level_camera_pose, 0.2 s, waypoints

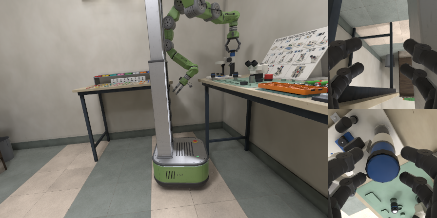R 592 -101 1368, 0 100 -1, 89 0 -46, 45, tips 19 -30 147, 18 31 147, -18 31 146, -18 -30 147. L 94 213 1411, -66 74 15, -21 0 -98, 50, tips 18 33 147, 18 -33 147, -18 -33 147, -18 33 147. Base. Camera 943, -2 26 97, 100 8 0
R648475592500600499589500454045t500500500i500500500m500500500r500500500 L524553603434574515479500402050t500500500i500500500m500500500r500500500 B500500500

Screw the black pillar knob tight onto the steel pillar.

R648475592500600499589500454027t500511500i500488500m500489501r500512500
